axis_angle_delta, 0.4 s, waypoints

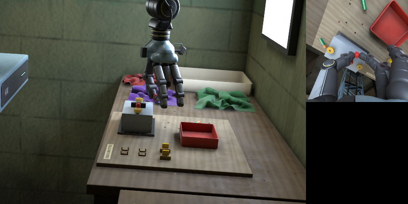R 562 321 935, 0 1 -100, 49 -87 -1, 10, tips 0 -18 176, 30 94 176, 0 15 178, -30 94 176. Camera 444 -1261 1326, 7 96 -26, 100 -5 7

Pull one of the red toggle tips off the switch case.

position: 2.8 -2.2 -5.3; rotation: -0.01 0.00 -1.00 32.2; gripper: 0.0; thumb: 0.0 0.7 -0.2; index: 0.0 0.0 0.0; middle: 0.0 -1.1 -0.4; ring: 0.0 0.0 0.0
